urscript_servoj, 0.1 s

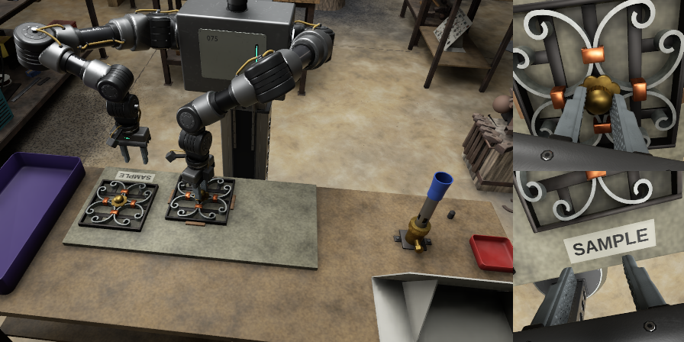R joints 103 43 -115 137 -72 -5 -3, 377 -279 957, 0 0 -100, 6 -100 0, 51. L joints 104 -12 -123 94 -53 11 -91, 447 -43 918, 0 0 -100, -96 28 0, 27. Torso joints 778. Base. Camera 1251 243 1798, -72 -10 -68, -16 99 2
servoj([1.8010, 0.7525, -2.0119, 2.3870, -1.2597, -0.0902, -0.0462]) # right
rq_move(136) # right
servoj([1.8093, -0.2119, -2.1484, 1.6400, -0.9311, 0.1908, -1.5823]) # left
rq_move(192) # left
set_torso([0.778])
set_base([0.000, 0.000, 0.0000])

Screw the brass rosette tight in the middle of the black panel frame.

servoj([1.8034, 0.7530, -2.0111, 2.3901, -1.2605, -0.0887, -0.0437]) # right
servoj([1.8210, -0.2176, -2.1617, 1.6478, -0.9123, 0.1957, -1.8405]) # left
rq_move(210) # left
